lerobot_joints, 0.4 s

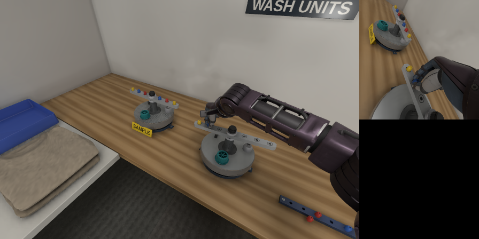R joints 92 1 -90 73 68 -56 40, 562 184 157, 4 6 -100, 76 64 8, 6, tips 13 29 104, 20 46 106, 5 48 105, -9 36 47, -18 35 43. Torso joints 606. Base. Camera 124 44 538, 66 40 -63, 52 -85 0
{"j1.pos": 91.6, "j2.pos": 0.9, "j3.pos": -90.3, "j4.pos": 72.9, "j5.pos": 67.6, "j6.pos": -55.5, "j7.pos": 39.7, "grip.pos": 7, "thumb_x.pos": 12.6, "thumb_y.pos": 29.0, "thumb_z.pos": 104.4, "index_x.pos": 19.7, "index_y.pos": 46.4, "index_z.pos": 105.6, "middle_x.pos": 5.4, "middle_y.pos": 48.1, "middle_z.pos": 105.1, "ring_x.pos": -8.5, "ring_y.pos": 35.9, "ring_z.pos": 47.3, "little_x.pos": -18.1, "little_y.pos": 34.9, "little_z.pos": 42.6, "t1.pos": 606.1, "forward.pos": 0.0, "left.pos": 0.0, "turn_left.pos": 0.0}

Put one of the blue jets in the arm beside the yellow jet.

{"j1.pos": 91.4, "j2.pos": 0.6, "j3.pos": -90.2, "j4.pos": 71.8, "j5.pos": 67.9, "j6.pos": -55.3, "j7.pos": 38.8, "grip.pos": 0, "thumb_x.pos": 12.7, "thumb_y.pos": 27.9, "thumb_z.pos": 104.5, "index_x.pos": 19.8, "index_y.pos": 47.5, "index_z.pos": 105.7, "middle_x.pos": 5.3, "middle_y.pos": 49.0, "middle_z.pos": 105.0, "ring_x.pos": -8.8, "ring_y.pos": 35.3, "ring_z.pos": 47.1, "little_x.pos": -17.7, "little_y.pos": 34.9, "little_z.pos": 42.5, "t1.pos": 606.0, "forward.pos": 0.2, "left.pos": 0.0, "turn_left.pos": 0.0}
